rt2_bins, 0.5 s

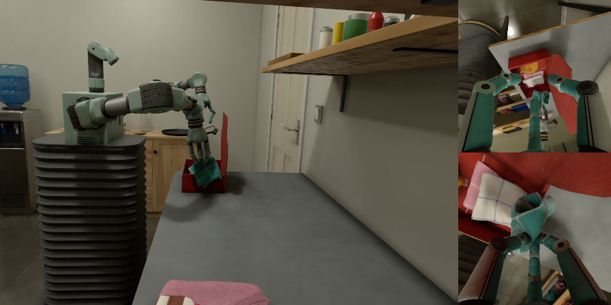R 484 -161 140, 17 0 -98, 0 -100 0, 0, tips 0 -14 147, 6 2 148, -4 2 148. L 496 241 271, 13 -37 -92, 95 30 1, 52, tips 0 34 146, 29 -17 147, -30 -17 146. Base. Camera 470 -1425 443, 10 98 -20, 99 -9 4

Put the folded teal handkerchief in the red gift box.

0 129 164 113 128 128 128 227 128 128 128 128 128 128 128 128 128 128 128 128 128 128 128 162 128 128 128 128 128 128 128 128 128 128 128 128
